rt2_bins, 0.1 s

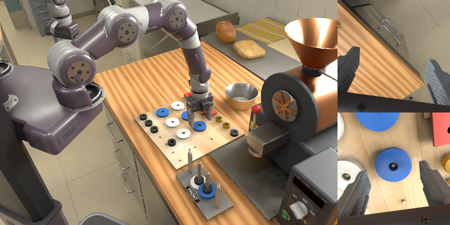R 431 -401 52, -1 0 -100, 81 -58 -1, 72. L 335 100 316, 0 0 -100, 0 100 0, 94. Base. Camera -425 -744 847, 68 38 -63, 44 -89 -7

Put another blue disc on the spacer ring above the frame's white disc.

0 128 129 125 128 128 128 60 128 128 128 128 128 128 0 128 128 128
